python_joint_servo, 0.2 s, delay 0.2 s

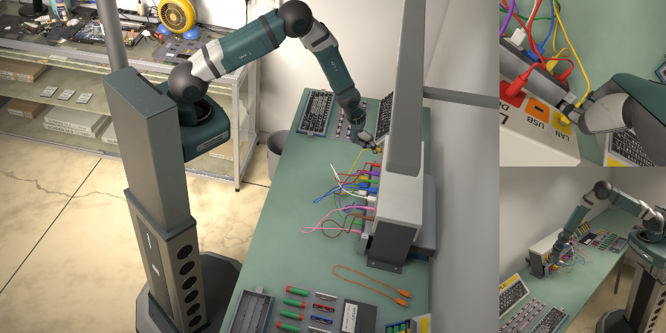R joints 26 56 95 1 -147, 613 -303 167, 59 -65 -48, -9 53 -84, 0, tips 45 50 117, 21 51 122, 5 40 64. Torso joints 838. Base. Camera -528 -980 1255, 46 56 -69, 77 -64 0
arm.servo_j([0.453, 0.980, 1.662, 0.021, -2.563])
arm.gripper.move(0.000)
arm.move_thumb(0.045, 0.050, 0.117)
arm.move_index(0.021, 0.051, 0.122)
arm.move_middle(0.005, 0.040, 0.064)
torso.move(0.838)
base.move(0.000, 0.000, 0.000)

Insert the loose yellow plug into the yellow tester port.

arm.servo_j([0.464, 0.993, 1.630, 0.032, -2.633])
arm.move_thumb(0.034, 0.051, 0.119)
arm.move_index(0.021, 0.044, 0.119)
arm.move_middle(0.006, 0.040, 0.064)
